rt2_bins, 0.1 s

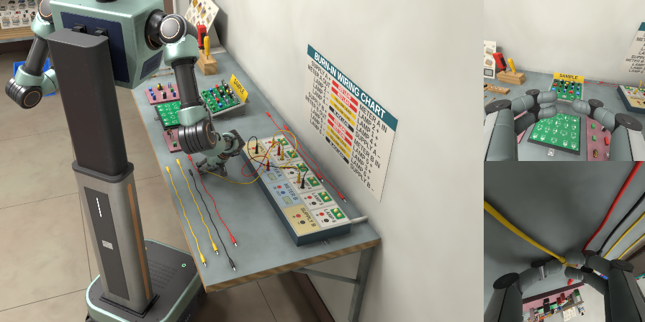R 196 -233 6, 9 58 -81, -82 51 26, 3, tips 0 -12 130, 12 9 130, -12 7 131. L 421 148 323, 77 -54 -33, -57 -82 0, 18, tips 0 18 130, 12 -17 130, -12 -17 130. Base. Camera -1162 -1038 1197, 73 35 -59, 43 -90 0

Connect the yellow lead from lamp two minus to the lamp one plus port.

0 128 128 128 128 128 128 255 128 132 126 128 125 126 128 126 126 128 128 128 128 128 128 218 128 128 128 128 128 128 128 128 128 128 128 128
